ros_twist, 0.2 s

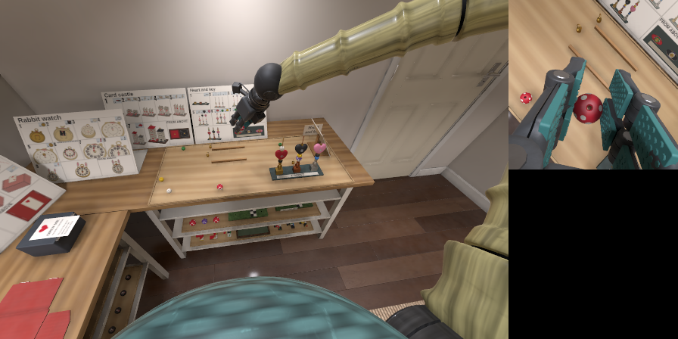R 726 -30 296, 51 35 -78, 56 -83 0, 26. Base. Head -7 45. Camera 131 -10 651, 70 -9 -71, -12 -99 0

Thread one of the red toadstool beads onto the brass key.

twist: {linear: {x: -0.104, y: -0.245, z: 0.043}, angular: {x: 0.00, y: -0.01, z: -0.06}}
gripper: {position: 0.020}
cmd_vel: {linear: {x: 0.000, y: 0.000}, angular: {z: 0.00}}
head: {pan: 0.00, tilt: 0.00}
